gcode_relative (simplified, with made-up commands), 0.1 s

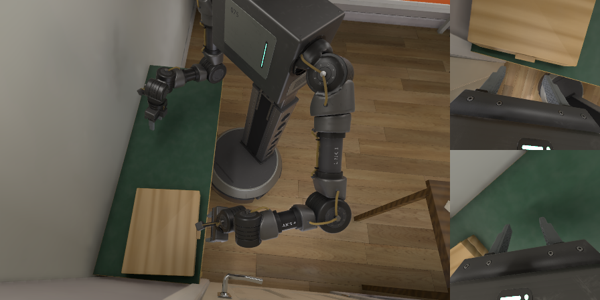R 434 -212 121, 24 -3 -97, -86 -47 -20, 58. L 531 312 152, 29 -24 -93, -66 -75 -1, 77. Base. Camera 603 440 1155, -29 -31 -91, -77 63 3

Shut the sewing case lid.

T2 G91 G1 X-0.2 Y1.0 Z1.2
